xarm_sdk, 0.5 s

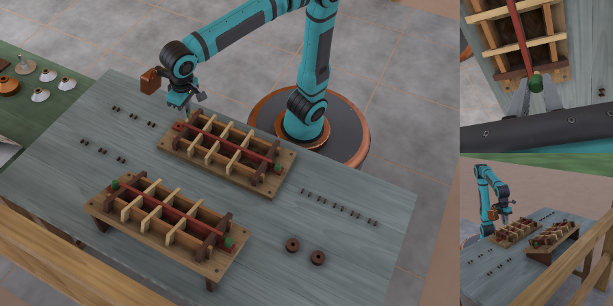R 642 -92 156, 0 1 -100, 96 29 0, 20. Camera 1169 652 1175, -41 -42 -81, -71 70 0
arm.set_servo_cartesian([641.8, -92.1, 155.9, 179.9, -0.4, 106.9])
arm.set_gripper_position(158)

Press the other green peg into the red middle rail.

arm.set_servo_cartesian([640.4, -151.4, 88.1, 180.2, 0.2, 106.9])
arm.set_gripper_position(1)
